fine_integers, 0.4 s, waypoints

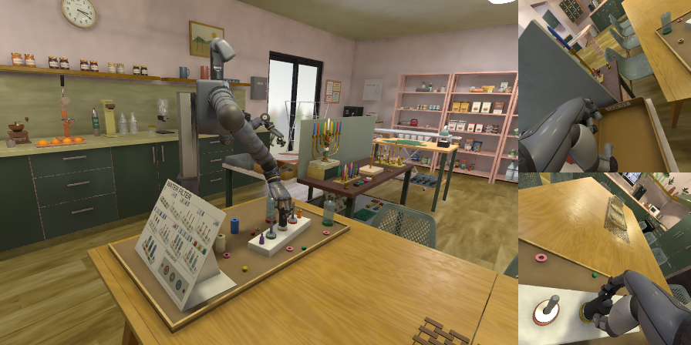R 328 -486 881, 3 1 -100, 34 -94 1, 29, tips 15 24 124, 24 67 126, 6 68 125, -10 42 56, -22 42 51. L 460 320 1018, 0 0 -100, -86 51 0, 28, tips 16 -17 107, 16 -77 108, 6 -44 74, -10 -41 66, -21 -39 59. Base. Camera 55 -1550 1361, 14 95 -27, 99 -14 3
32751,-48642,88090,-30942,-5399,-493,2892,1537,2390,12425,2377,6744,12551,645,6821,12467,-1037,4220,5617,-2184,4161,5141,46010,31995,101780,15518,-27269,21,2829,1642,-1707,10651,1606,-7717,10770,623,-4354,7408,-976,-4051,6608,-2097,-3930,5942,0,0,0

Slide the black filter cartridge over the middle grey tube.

32671,-48603,87777,-30953,-5395,-484,3549,1507,1980,12455,2409,7210,12574,651,7186,12495,-1058,4245,5582,-2113,4073,5218,46012,32001,101775,15518,-27268,18,2813,1642,-1669,10629,1592,-7650,10741,625,-4355,7359,-980,-4063,6558,-2069,-3927,5935,4,0,0
